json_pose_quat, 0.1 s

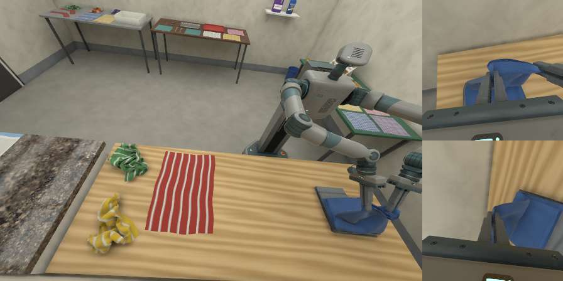R 784 28 1046, 71 20 -68, -69 1 -72, 6. L 786 157 1044, 63 -18 -75, -12 -98 14, 7. Base. Camera 1051 -793 1752, -63 5 -77, -5 99 11
{"right": {"position": [0.784, 0.028, 1.046], "rotation": [0.343, -0.672, 0.622, -0.209], "gripper": 0.006}, "left": {"position": [0.786, 0.157, 1.044], "rotation": [0.086, 0.935, -0.033, 0.342], "gripper": 0.007}, "base": [0.000, 0.000, 0.000]}

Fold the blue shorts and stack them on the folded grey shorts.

{"right": {"position": [0.748, 0.028, 1.036], "rotation": [0.350, -0.670, 0.619, -0.214], "gripper": 0.005}, "left": {"position": [0.750, 0.156, 1.034], "rotation": [0.087, 0.932, -0.033, 0.351], "gripper": 0.008}}
